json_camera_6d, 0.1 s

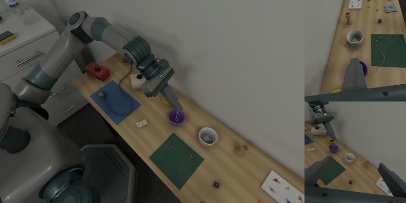R 168 220 293, 22 -48 85, 97 7 -22, 128. L 100 25 599, 57 71 41, -56 70 -44, 0. Camera 625, -5 -55 -83
{"right": {"position": [0.168, 0.220, 0.293], "rotation": [-0.049, -0.874, -0.483, 0.974, 0.066, -0.217], "gripper": 0.128}, "left": {"position": [0.100, 0.025, 0.599], "rotation": [0.599, -0.019, -0.800, -0.561, 0.704, -0.437], "gripper": 0.000}}

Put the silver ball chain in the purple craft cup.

{"right": {"position": [0.168, 0.221, 0.293], "rotation": [-0.050, -0.874, -0.483, 0.974, 0.065, -0.218], "gripper": 0.128}, "left": {"position": [0.103, 0.051, 0.639], "rotation": [0.600, -0.019, -0.800, -0.561, 0.703, -0.437], "gripper": 0.000}}
